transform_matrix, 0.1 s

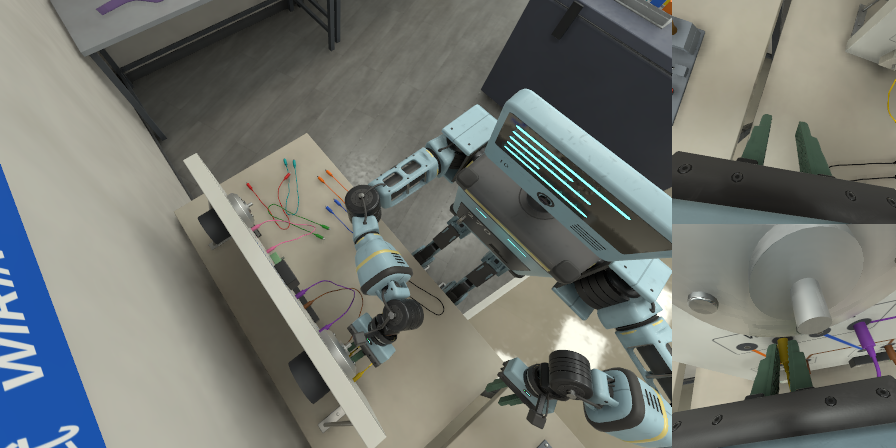R 655 4 279, 74 0 -67, 0 -100 0, 12. L 403 298 255, 43 3 -90, 8 -100 0, 30. Base. Camera 657 -27 1133, -22 -30 -93, -80 60 -1
right matrix: 0.668 0.000 0.744 0.655 0.003 -1.000 -0.004 0.004 0.744 0.005 -0.668 0.279; gripper: 0.012
left matrix: 0.901 0.079 0.426 0.403 0.073 -0.997 0.032 0.298 0.427 0.002 -0.904 0.255; gripper: 0.030
base: 0.000 0.000 0.000

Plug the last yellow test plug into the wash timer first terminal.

right matrix: 0.668 0.000 0.744 0.654 0.003 -1.000 -0.004 0.005 0.744 0.005 -0.668 0.280; gripper: 0.030
left matrix: 0.901 0.079 0.426 0.403 0.072 -0.997 0.032 0.298 0.427 0.002 -0.904 0.255
